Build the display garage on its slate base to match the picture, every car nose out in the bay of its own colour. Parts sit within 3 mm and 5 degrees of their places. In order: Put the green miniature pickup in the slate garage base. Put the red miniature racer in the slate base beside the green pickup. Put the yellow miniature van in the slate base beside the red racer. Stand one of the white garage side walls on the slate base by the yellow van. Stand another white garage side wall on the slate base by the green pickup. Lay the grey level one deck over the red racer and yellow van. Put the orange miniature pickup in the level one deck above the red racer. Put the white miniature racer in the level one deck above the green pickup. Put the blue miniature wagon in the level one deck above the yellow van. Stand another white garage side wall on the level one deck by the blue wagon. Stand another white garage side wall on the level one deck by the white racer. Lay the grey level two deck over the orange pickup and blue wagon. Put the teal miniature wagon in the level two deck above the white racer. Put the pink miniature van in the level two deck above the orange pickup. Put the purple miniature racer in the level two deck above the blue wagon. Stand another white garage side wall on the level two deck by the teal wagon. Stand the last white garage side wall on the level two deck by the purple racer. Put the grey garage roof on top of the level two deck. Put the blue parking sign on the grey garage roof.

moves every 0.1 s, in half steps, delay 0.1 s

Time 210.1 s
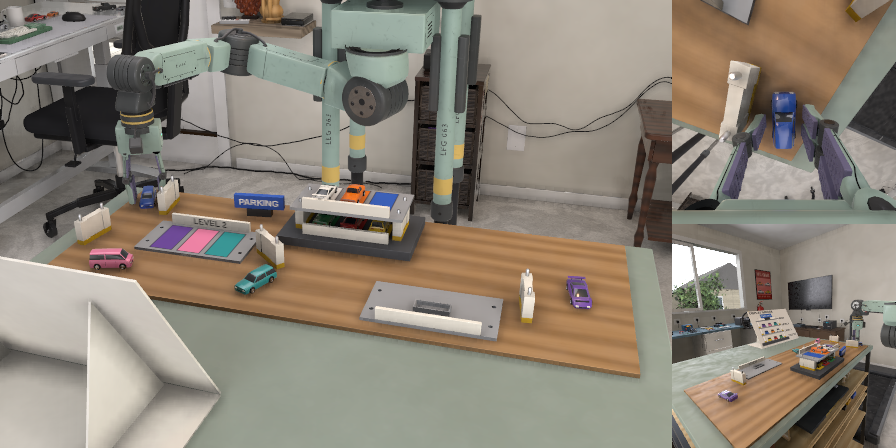C526 R405653598500600500401500486039e446601678

hold
hold
R500486500
R500468500
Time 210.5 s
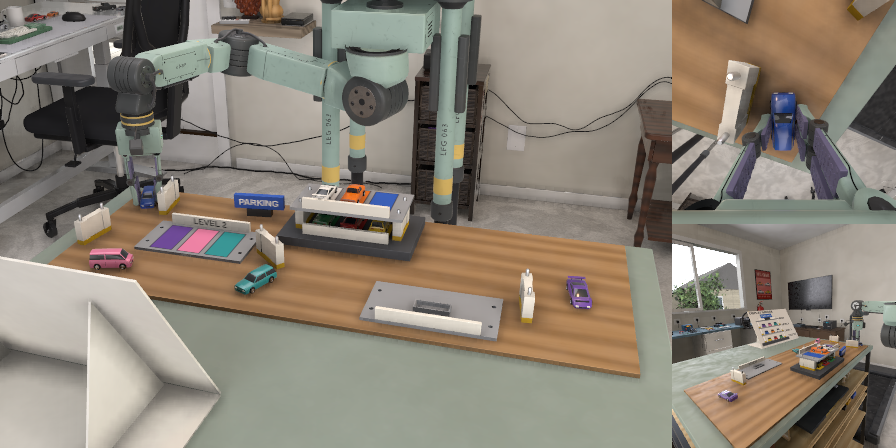C526 R405653598500600500401500487029e446600678

R502446499500500500490
R505434498500496500500
R521426493500486500500
R542430486500472500500
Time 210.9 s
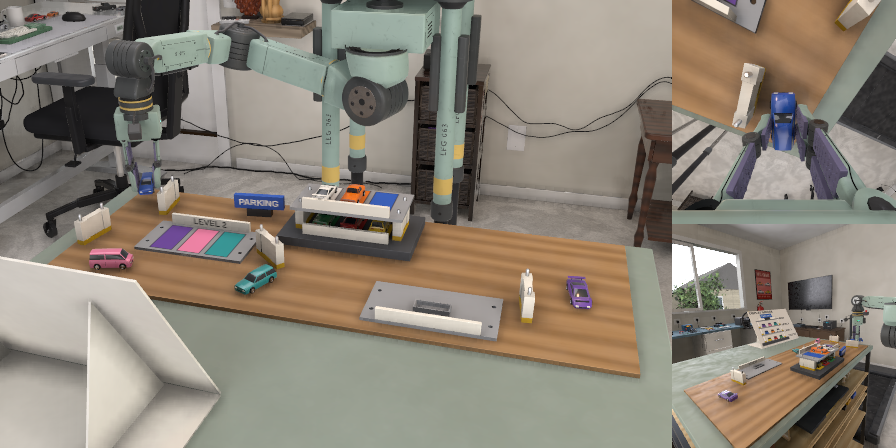C526 R406642598500600500401500485029e447594677

R571438473500454500500e512454497
R594450465500438500500e513452494
R611462460502426499500e505470491
R624470454501418497500e495488483
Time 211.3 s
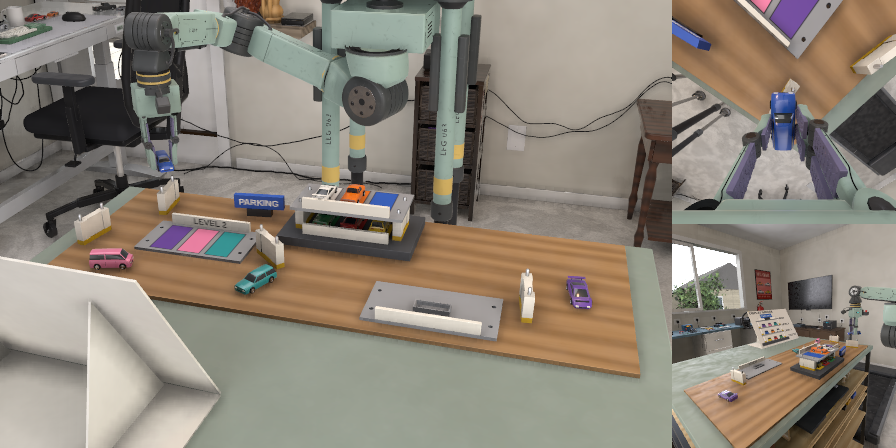C526 R422629592499600500413499450029e449586677

R628478452501416497500
R629484452501414497500
R628490452501416497500
R631494451498412496500
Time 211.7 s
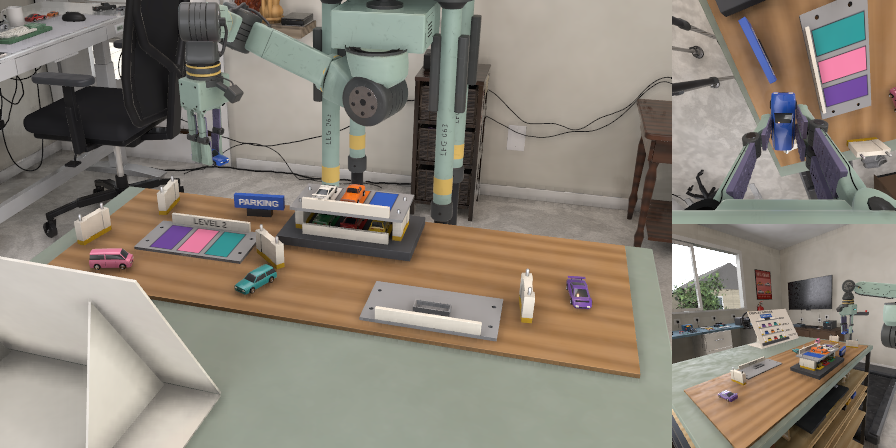C526 R448625583499600500456500410029e445586669

R629498452499414498500
R631498451501414497500
R629500452501416497500e476496392
R631500451501412497500e481494382
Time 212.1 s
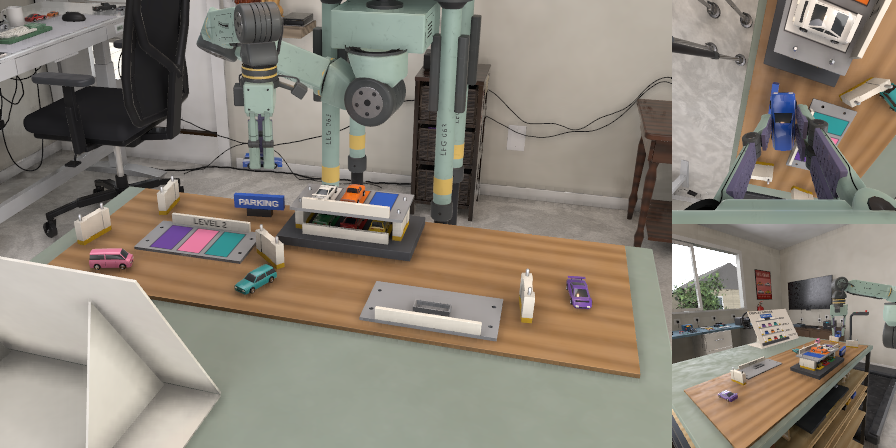C526 R471624575499600500508500400029e440586656

R628500452499414498500e491494371
R629500452499414498500e501494358
R628502452499418498500e513494356
R624502454499420498500e526494355
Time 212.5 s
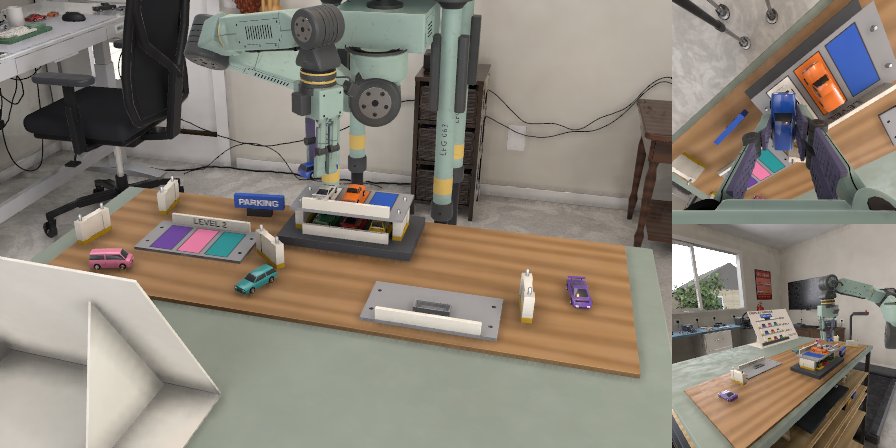C526 R500624564499600500569501428029e440584622

R605506460499430498500e531500377
R580512469501446497500e529504406
R552522479499466498500
R527528488499482498500
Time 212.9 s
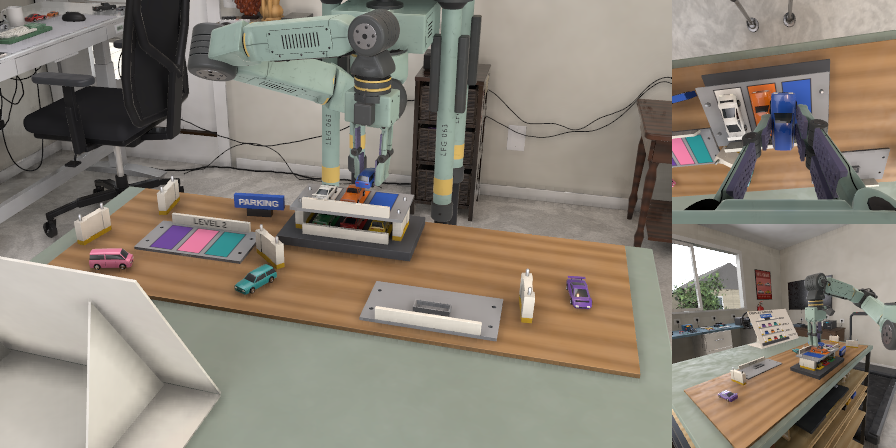C526 R520626556499600501594501466029e446583601

R511520495
hold
R500500500
hold
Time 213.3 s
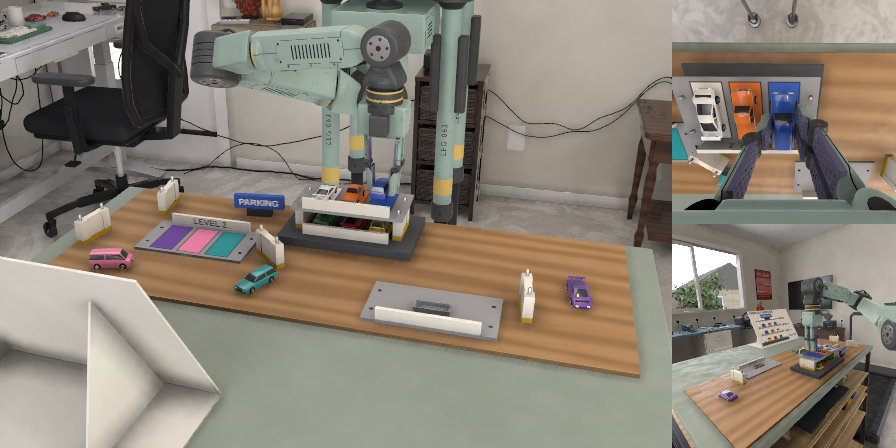C526 R523629556500600500596500471029e446585600

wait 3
R500510500
R501518502500498500500
R501524502
R501524502
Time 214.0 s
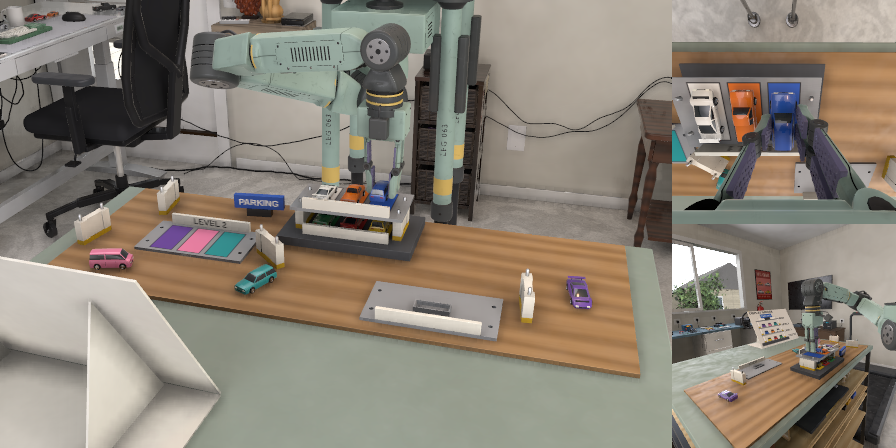C526 R523632556500600500596500471029e445587600

R500518500
R500510500
hold
R500502500500500500510
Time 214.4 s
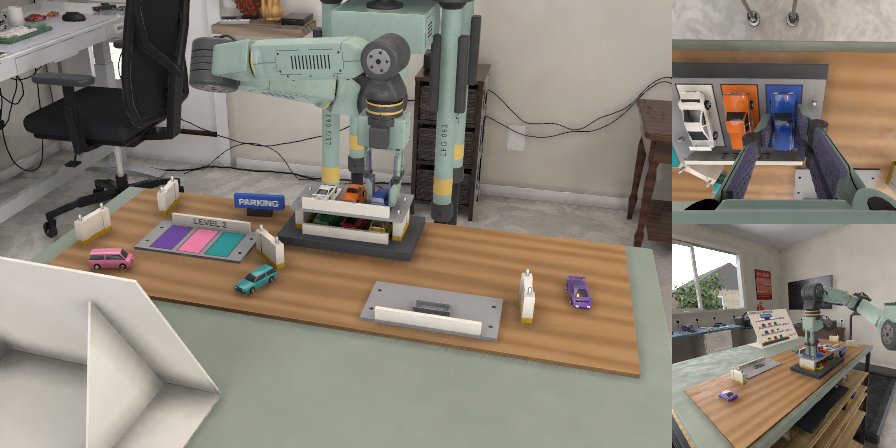C526 R523635556500600500596500472029e445588599

hold
hold
hold
hold
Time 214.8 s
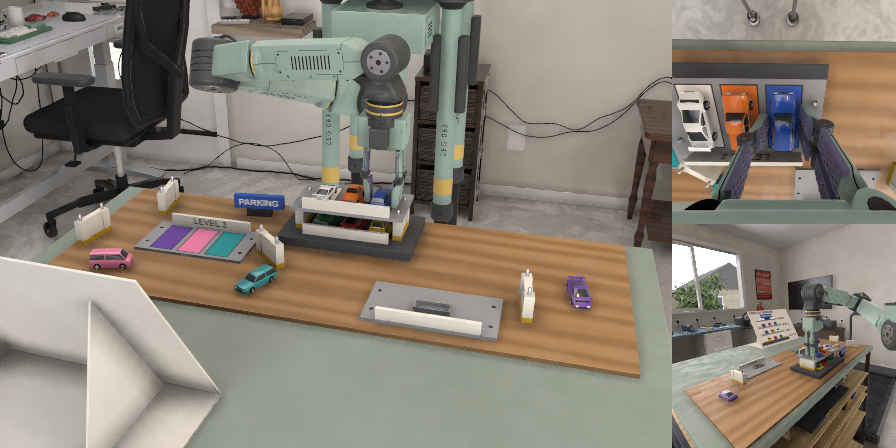C526 R523635556500600500596500472039e445588599

hold
R500484500
R500468500
R500458500
R503460497500500500493
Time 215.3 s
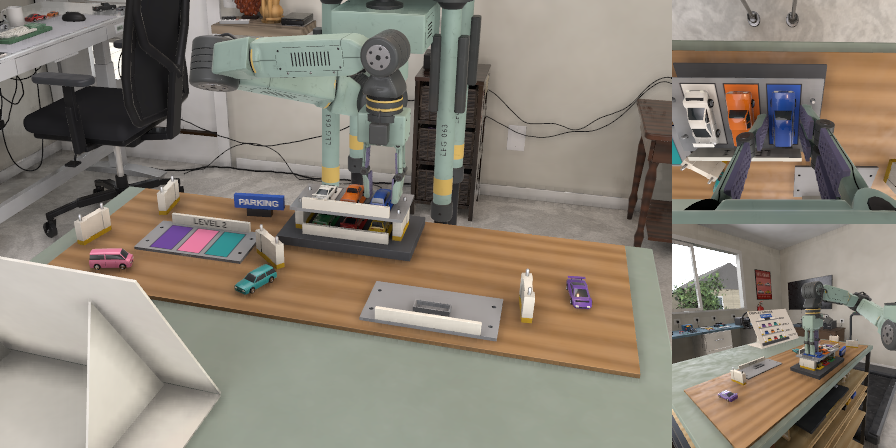C526 R523632556500600500596500472039e445587600

R511472486
R523488472500498500500
R540500452
R557506431500496500500
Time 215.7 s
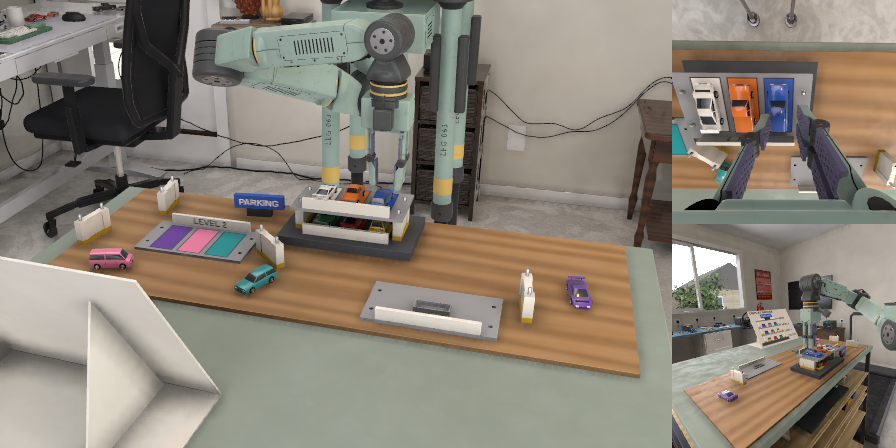C526 R526626552500600500596500472032e450583593

R571510414
R582514403498496501500
R586516398498494501500
R586516397497494499500
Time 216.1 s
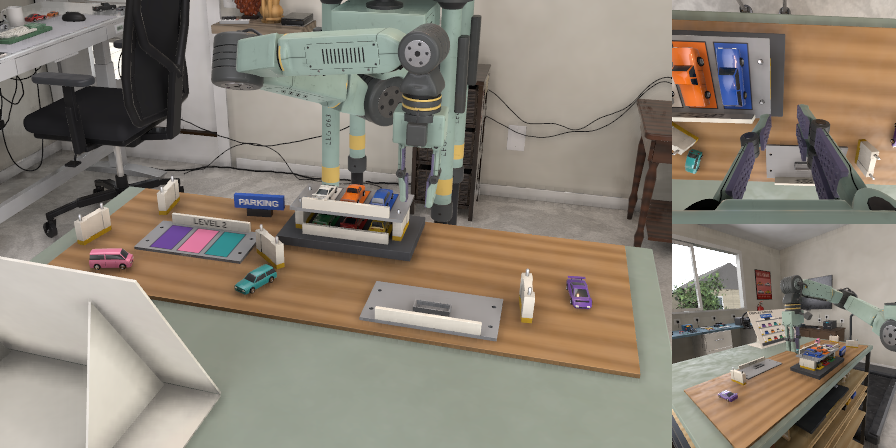C526 R541628534500600501597501475032e465581574

R584518397497496499500
R586520397497496499500
R587520396497494499500
R585518399497494499500
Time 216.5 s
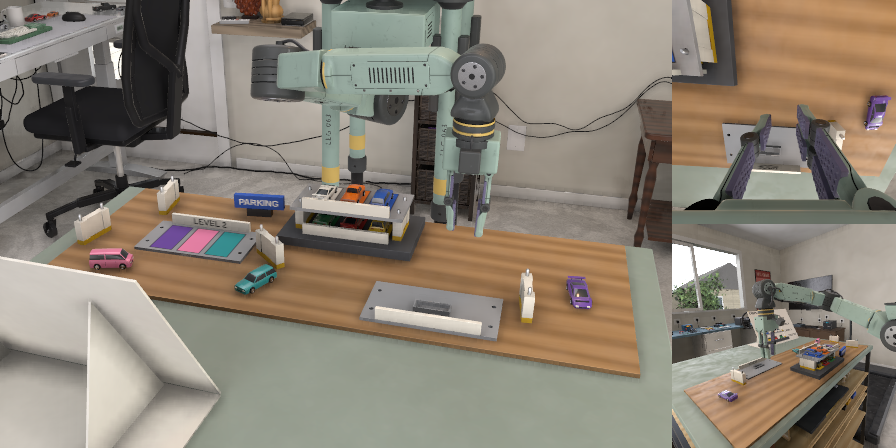C526 R558632513500600501598500478032e486584558

R572516411
R560512428496496500500
R541508449
R526504469
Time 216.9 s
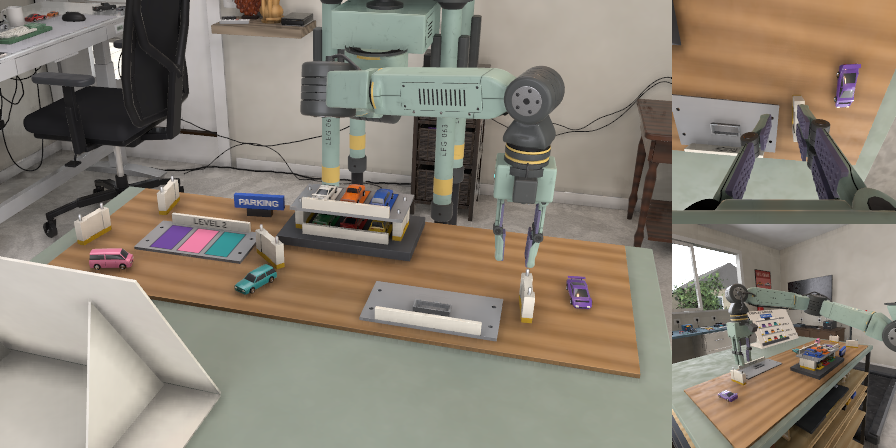C526 R573635496500600501598500481032e504587551

R511504484
R504502494
R499500498
hold
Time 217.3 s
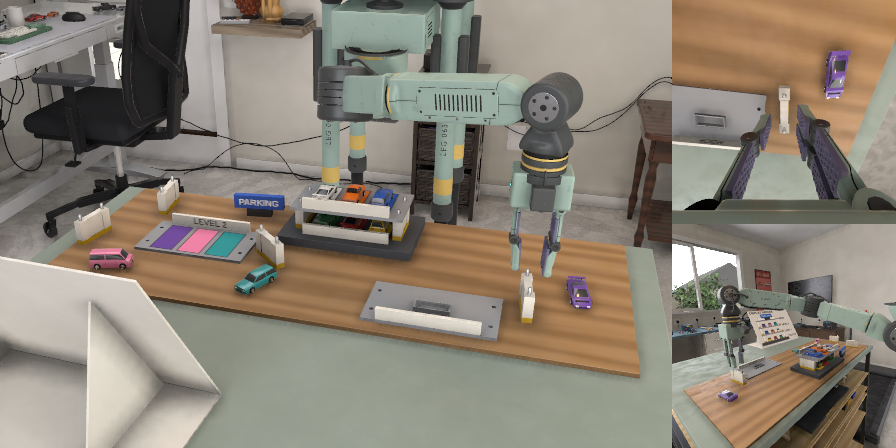C526 R575636493500600500598500481032e506588550

hold
hold
R500512500
R500524500
R499538498
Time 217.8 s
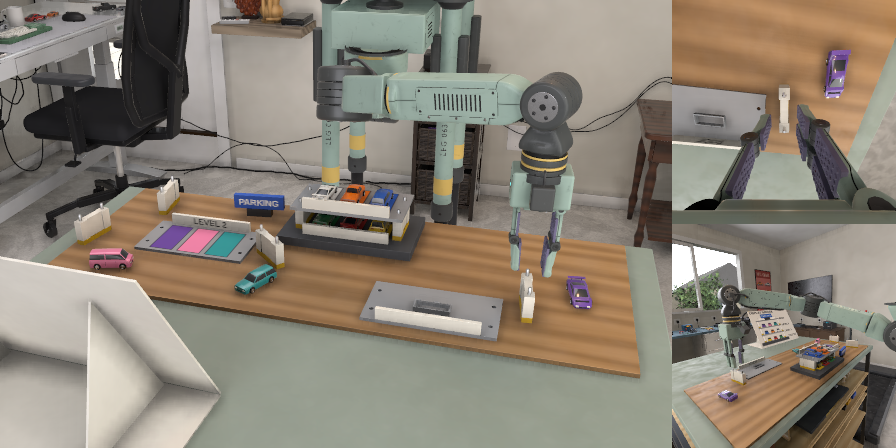C526 R575637493500600499598500482032e505589550

R499542498
R500540500
R501532502500498500476
R500520500
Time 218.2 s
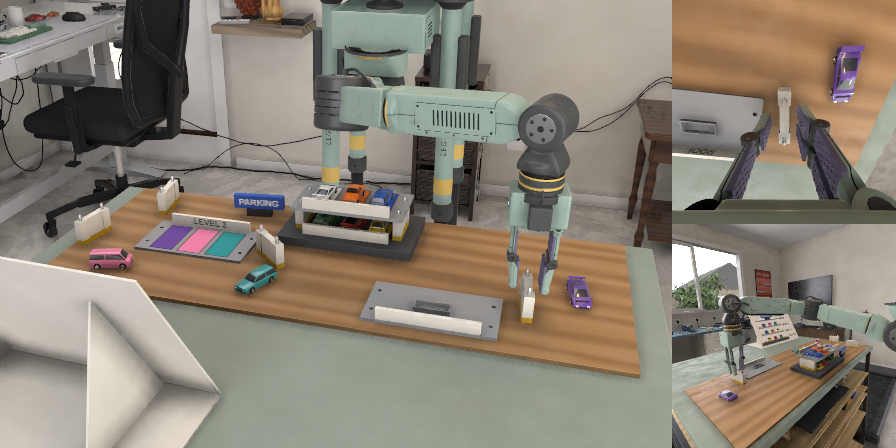C526 R575645493500600500598500482032e504592549

R500510500
hold
hold
hold
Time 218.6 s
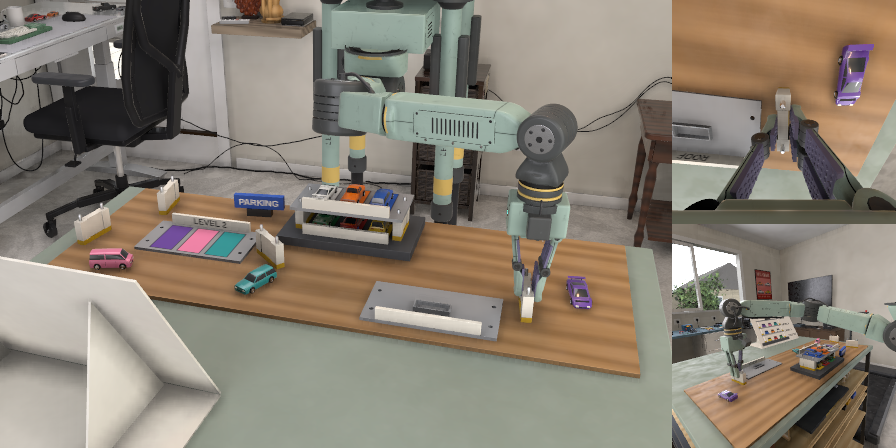C526 R575647493500600500598500482013e504593549

R499482503
R496466506
R487456519500502500500
R472458536
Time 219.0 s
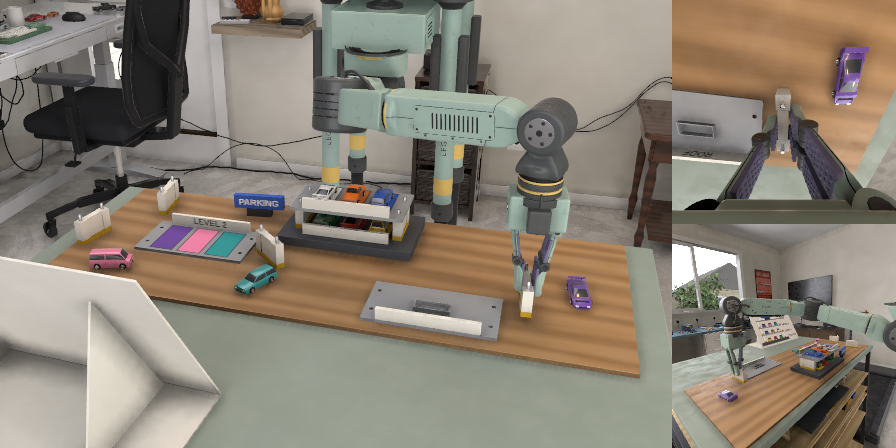C526 R574642494500600499598500482013e503590550

R452458560502504499500e435464531
R440458581502506499500
R426460600503506501500
R421464607503506501500
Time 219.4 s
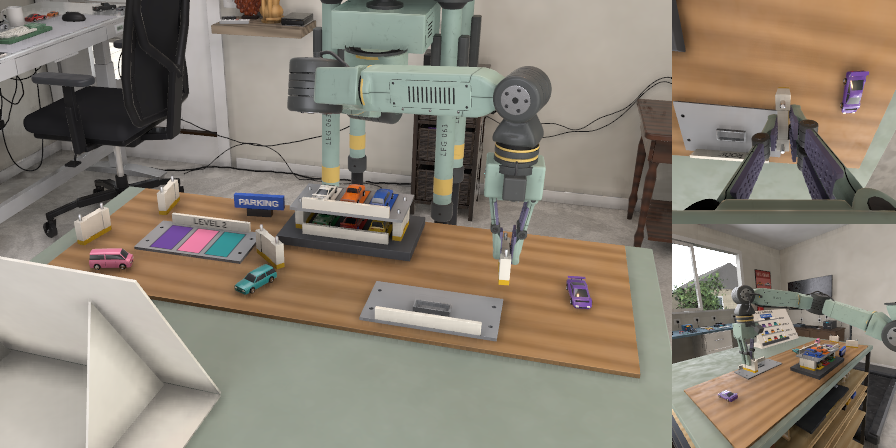C526 R564634508500600499598499479013e486583559

R419468608503506501500
R417470613503506501500
R417474613504506500500
R419480608504506500500
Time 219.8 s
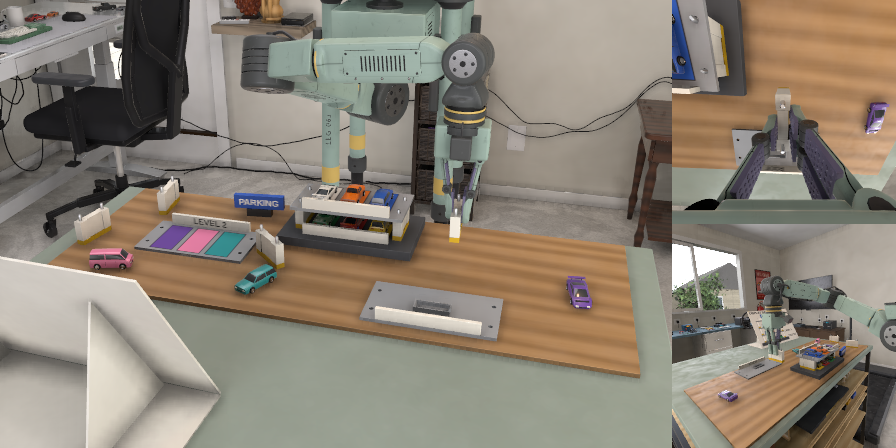C526 R547627530500600498597500475013e466579575

R428486595504506500500
R440492581503506501500
R458498558
R474502535
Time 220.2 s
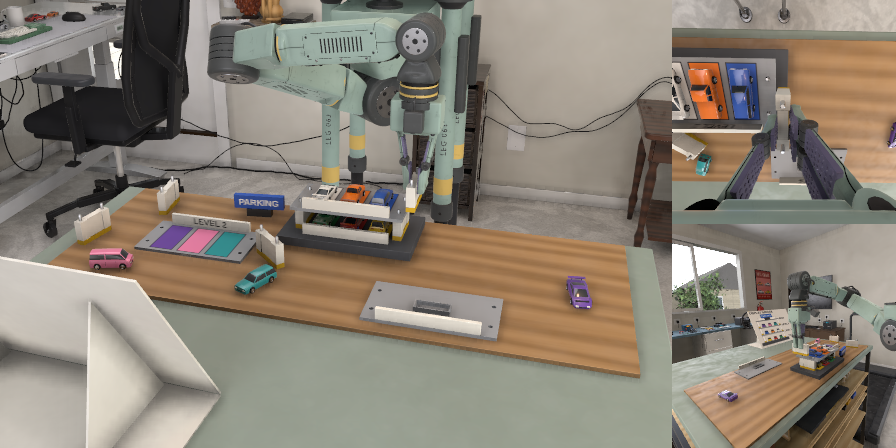C526 R534625549500600499596500471013e453580590

R488502516
hold
hold
hold
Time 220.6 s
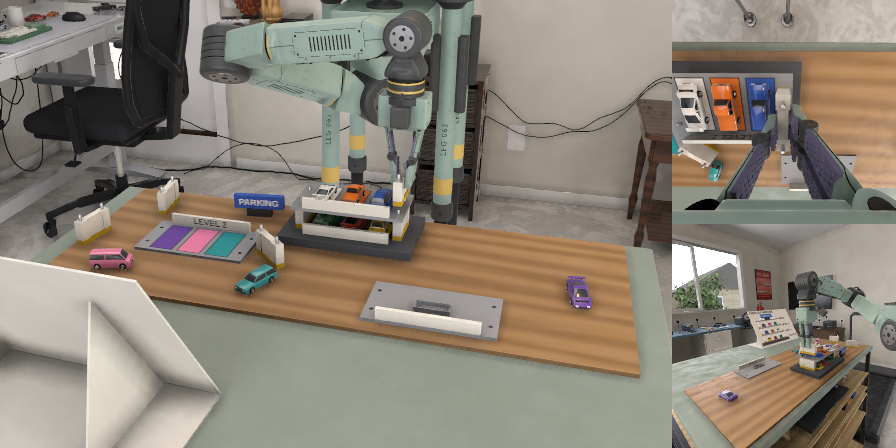C526 R531625552500600500596500471013e452581591

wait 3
R502502499
R501504497
R501508497
R499510498
R500512500
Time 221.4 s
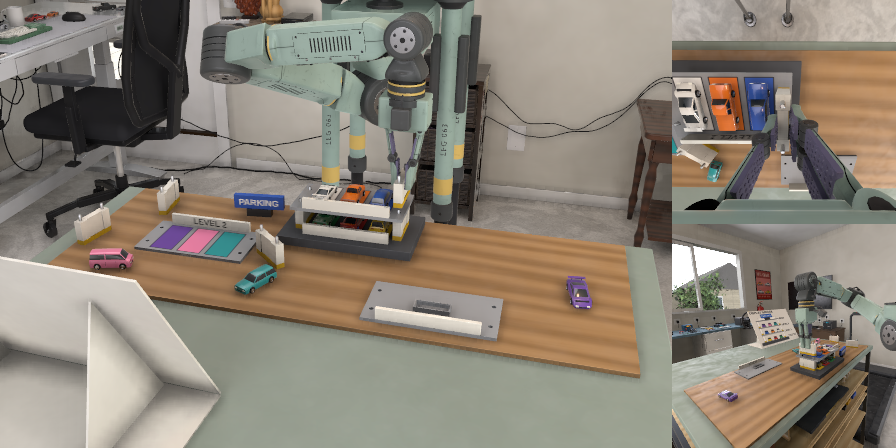C526 R531626551500600500596500471013e452581591

R500510500
R500510500
R500508500
R500506500
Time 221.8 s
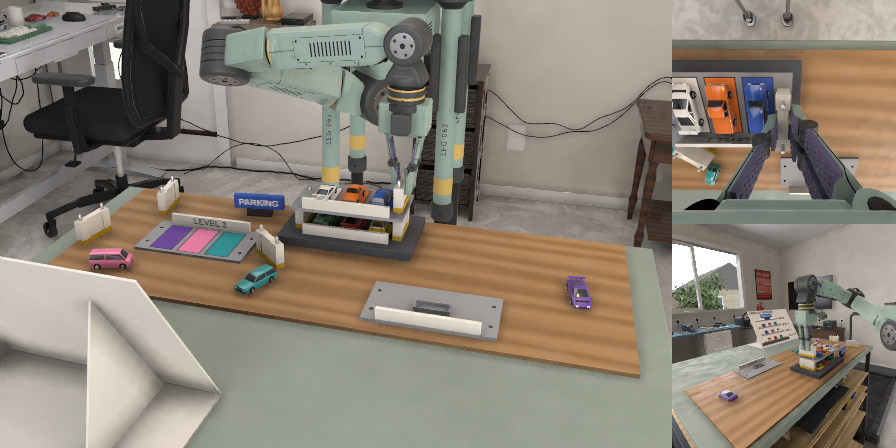C526 R531628552500600500596500471013e451582591

R500504500
hold
hold
R500502500500500500510
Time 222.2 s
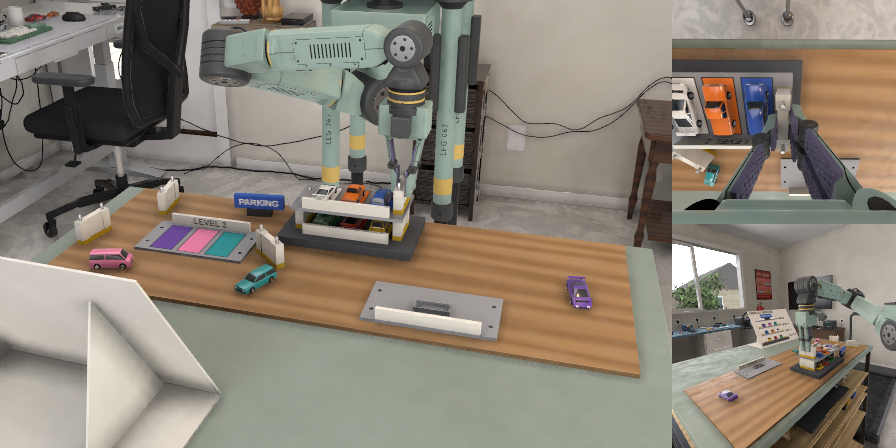C526 R531629552500600500596500471013e451582591

R500502500500500500509
hold
hold
hold
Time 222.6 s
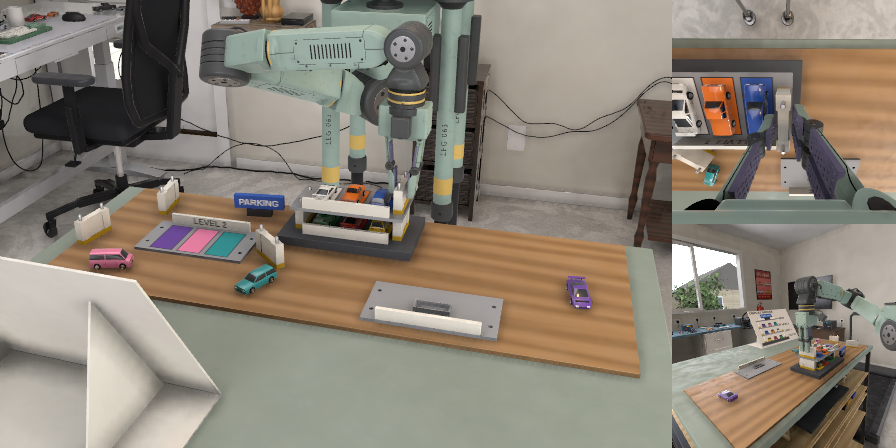C526 R531629551500600499596500471022e451582591

hold
R500488500502500499510
R500472500
R499460498500502500500
R497456499498504501500
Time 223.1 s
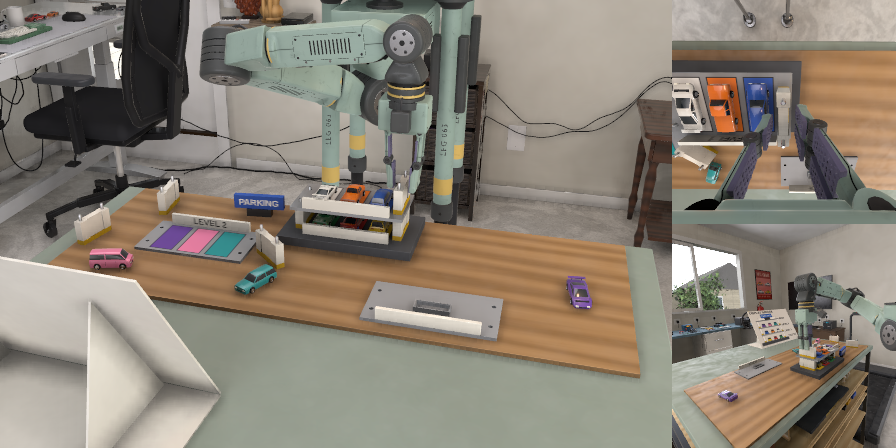C526 R531624551500600500596500471032e452581591

R488460497500514500500
R475470493500526500500e495476528
R458484488500546500500
R443494486500562500500
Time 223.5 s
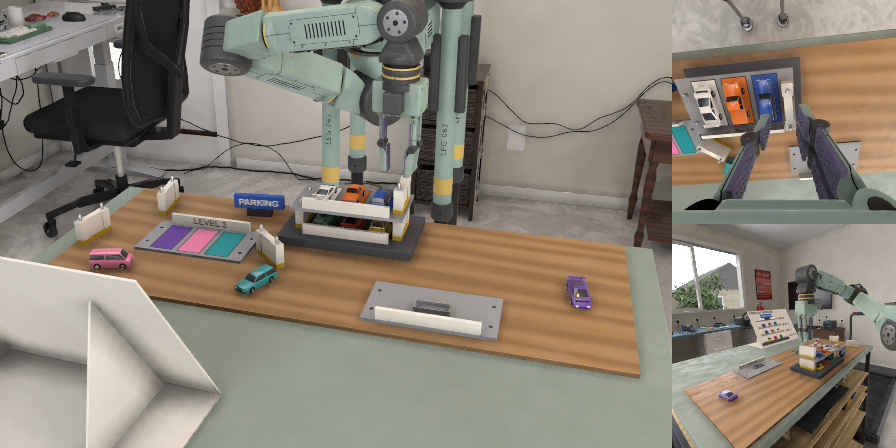C526 R528618550500600500591500459032e452577594

R428504481500578500500
R421510480500586500500e478500554
R417518480500590500500e476514545
R419522479500588500500e480508544
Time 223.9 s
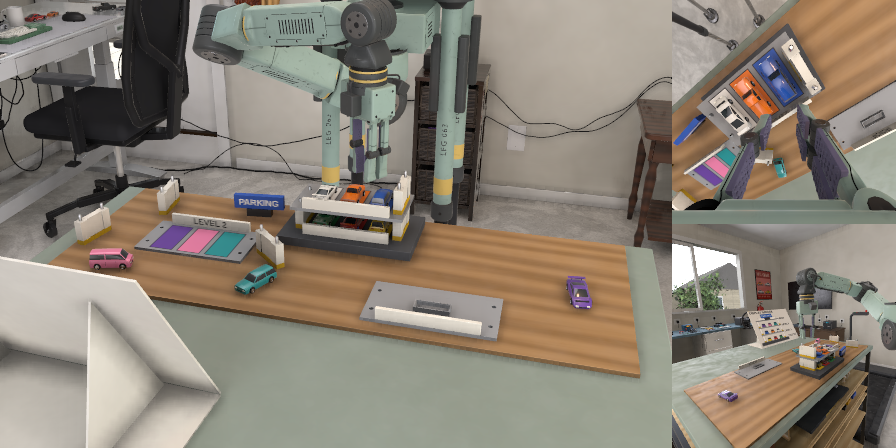C526 R513619547500600500554500416032e448575605

R419526479500588500500e487498545
R419528479499590503500e482516534
R418532477499592503500e483522527
R420534478500588500500
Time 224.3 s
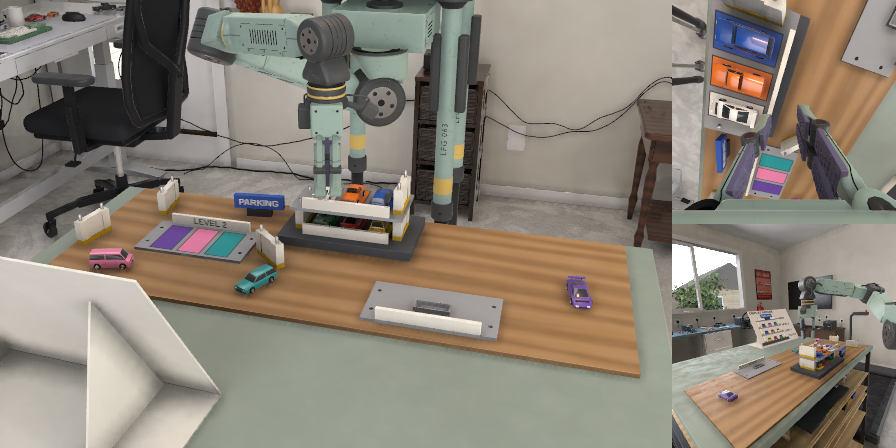C526 R494626542500600500484500401032e443579615

R419534479500588500500
R421534480498588501500e488520518
R431530482499578503500e487528510
R443528484500564500500
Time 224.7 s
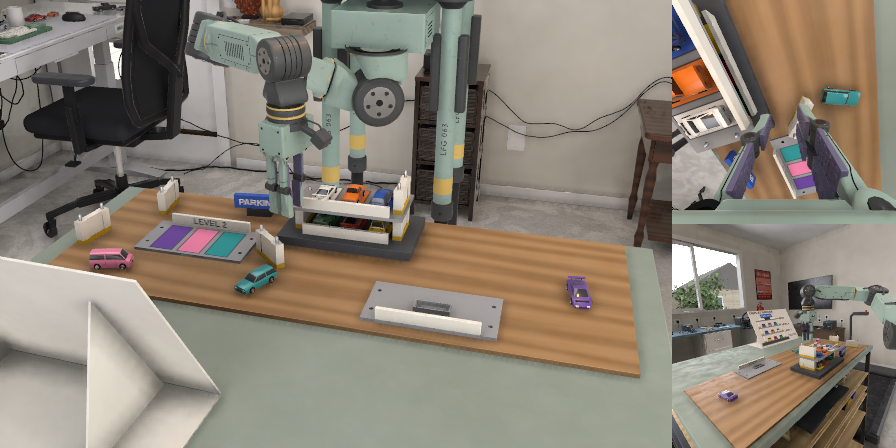C526 R480632538501600500435500424032e442580619

R460518489498544501500
R475510493499526503500
R490504498499512503500
R497502499
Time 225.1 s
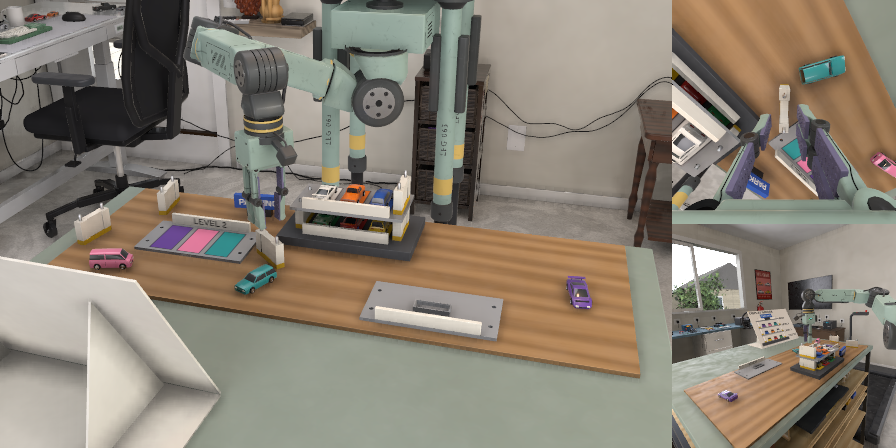C526 R472635536500600500416500446032e441582620

R500500500500500500500
hold
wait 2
R501512502
R501524502
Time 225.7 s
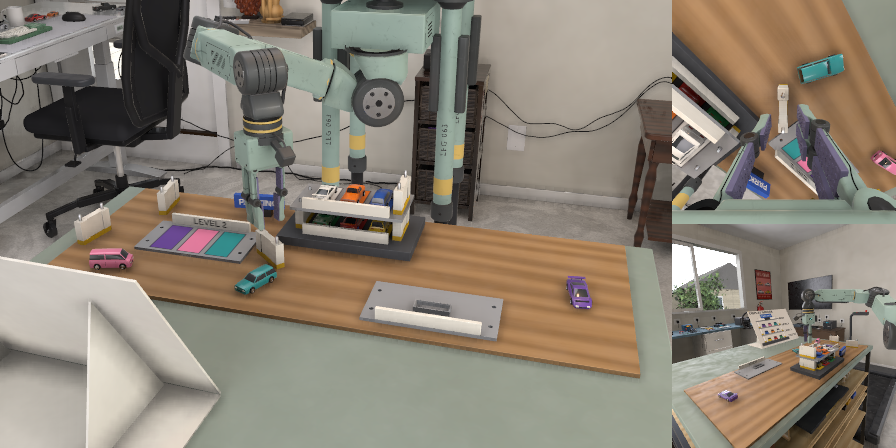C526 R472636536500600500416500446032e440582620

R501538502
R502540499
R500538500
R500530500500500500476
